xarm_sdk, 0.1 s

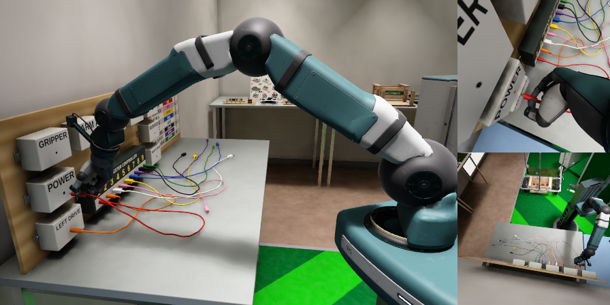R 643 -415 153, 67 23 -70, -38 -71 -59, 1, tips 18 34 106, 19 55 108, 7 45 63. Base. Camera 501 361 491, -29 -91 -31, -95 31 -1
arm.set_servo_cartesian([643.2, -415.2, 153.0, -139.9, -22.9, -46.0])
arm.set_gripper_position(10)
arm.move_thumb(18.1, 34.2, 106.5)
arm.move_index(18.6, 55.3, 108.0)
arm.move_middle(6.8, 45.3, 63.0)
base.move(0.0, 0.0, 0.0)

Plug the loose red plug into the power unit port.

arm.set_servo_cartesian([652.1, -418.8, 152.6, -140.3, -21.1, -45.3])
arm.set_gripper_position(0)
arm.move_thumb(19.1, 39.9, 104.2)
arm.move_index(20.0, 48.5, 104.0)
arm.move_middle(6.3, 44.9, 63.4)
